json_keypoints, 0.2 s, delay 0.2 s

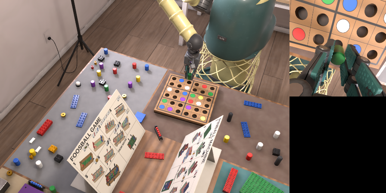R 548 -21 96, 0 0 -100, 25 -97 0, 22. Base. Camera 1732 514 1373, -53 -38 -76, -58 81 -1
{"arm": {"points": [547.6, -21.1, 215.9, 542.7, -0.4, 96.0, 553.3, -40.7, 95.8]}, "base": [0.0, 0.0, 0.000]}

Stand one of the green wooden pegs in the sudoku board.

{"arm": {"points": [548.3, -19.4, 191.3, 544.1, -1.6, 71.4, 553.2, -36.3, 71.3]}}
